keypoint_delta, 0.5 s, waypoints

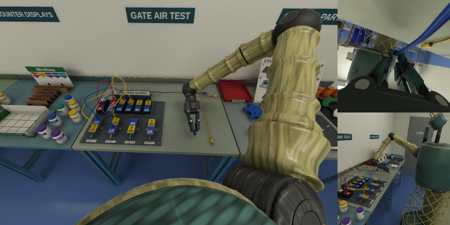R 139 583 444, 7 42 -91, 100 0 8, 15. Base. Head -30 46. Camera 670, 0 72 69, 100 0 0

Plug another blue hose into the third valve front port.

R385341502542569550512569555 B500500500 E501500
